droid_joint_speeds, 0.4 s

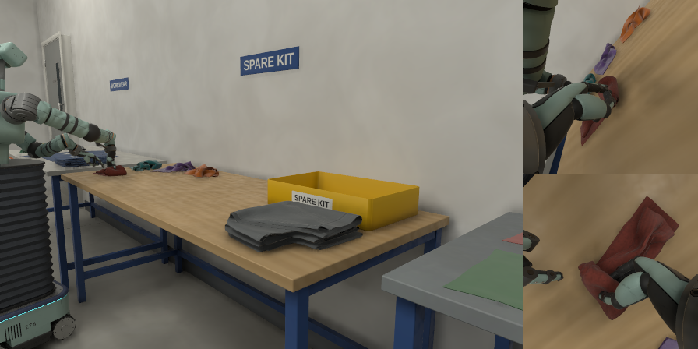R joints 70 19 -60 57 98 -128 14, 521 -150 37, -15 -84 -53, 9 52 -85, 11, tips 13 29 104, 17 51 105, 3 53 104. L joints 49 -1 -66 96 31 -115 110, 400 -140 52, 18 -3 -98, -97 16 -19, 0, tips 28 -65 79, 24 -93 102, 5 -33 53. Torso joints 254. Base. Camera -671 -2087 349, 79 59 -16, 60 -80 0

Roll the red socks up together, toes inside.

[0.06, -0.12, -0.07, -0.19, -0.01, -0.09, 0.00, 1.00, 0.000, 0.000, 0.000, 0.000, 0.000, 0.000, 0.002, -0.002, 0.002, 0.02, 0.00, 0.00, -0.02, 0.01, 0.01, 0.00, 1.00, 0.000, 0.000, 0.000, 0.000, 0.000, 0.000, 0.000, 0.000, 0.000, 0.000, 0.000, 0.000, 0.000]
